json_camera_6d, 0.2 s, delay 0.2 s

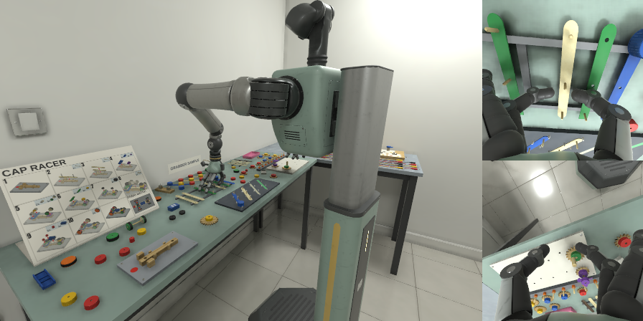R 367 -27 1373, 0 96 27, -78 17 -60, 41, tips 0 -31 145, 23 102 129, 0 28 146, -23 102 129. L -132 140 1186, 0 97 25, 57 -21 80, 24, tips 0 22 129, 23 -102 129, 0 -20 131, -23 -103 129. Base. Camera 460, -1 -96 -27
{"right": {"position": [0.367, -0.027, 1.373], "rotation": [0.622, 0.212, -0.754, -0.783, 0.172, -0.597], "gripper": 0.041, "thumb": [0.000, -0.031, 0.145], "index": [0.023, 0.102, 0.129], "middle": [0.000, 0.028, 0.146], "ring": [-0.023, 0.102, 0.129]}, "left": {"position": [-0.132, 0.140, 1.186], "rotation": [-0.823, -0.139, 0.550, 0.568, -0.208, 0.797], "gripper": 0.024, "thumb": [0.000, 0.022, 0.129], "index": [0.023, -0.102, 0.129], "middle": [0.000, -0.020, 0.131], "ring": [-0.023, -0.103, 0.129]}, "base": [0.000, 0.000, 0.000]}

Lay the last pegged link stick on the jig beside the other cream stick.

{"right": {"position": [0.368, -0.027, 1.373], "rotation": [0.620, 0.212, -0.755, -0.784, 0.170, -0.596], "gripper": 0.042, "thumb": [0.000, -0.031, 0.145], "index": [0.023, 0.103, 0.130], "middle": [0.000, 0.029, 0.147], "ring": [-0.023, 0.103, 0.130]}, "left": {"position": [-0.131, 0.142, 1.187], "rotation": [-0.823, -0.142, 0.551, 0.568, -0.210, 0.796], "gripper": 0.022, "thumb": [0.000, 0.020, 0.129], "index": [0.023, -0.102, 0.129], "middle": [0.000, -0.018, 0.131], "ring": [-0.023, -0.103, 0.129]}, "base": [0.000, 0.000, 0.000]}
